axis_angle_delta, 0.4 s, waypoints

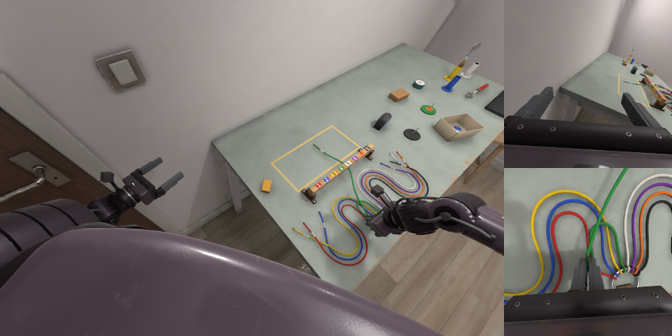R 456 -280 831, 28 6 -96, 80 -56 21, 3. L 353 395 947, 94 -33 -11, -31 -93 20, 110. Base. Camera 118 23 1483, 51 18 -84, 34 -94 0

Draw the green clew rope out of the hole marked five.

right position: -0.1 0.0 -0.1; rotation: 0.09 0.43 0.90 0.3; gripper: 4.3
left position: 0.1 0.0 -0.1
base: 0.0 0.0 0.0
